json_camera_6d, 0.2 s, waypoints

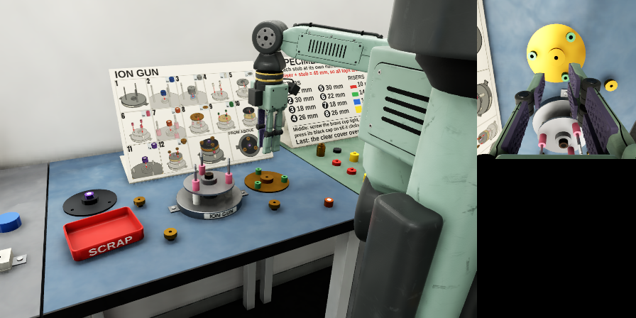R 68 -41 853, -1 91 40, 50 35 -79, 30. Base. Camera 418, 1 -92 -40
{"arm": {"position": [0.068, -0.041, 0.853], "rotation": [0.866, -0.193, 0.461, 0.499, 0.354, -0.791], "gripper": 0.030}, "base": [0.000, 0.000, 0.000]}

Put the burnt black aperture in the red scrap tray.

{"arm": {"position": [0.029, -0.056, 0.813], "rotation": [0.860, -0.199, 0.471, 0.511, 0.349, -0.786], "gripper": 0.030}, "base": [0.000, 0.000, 0.001]}
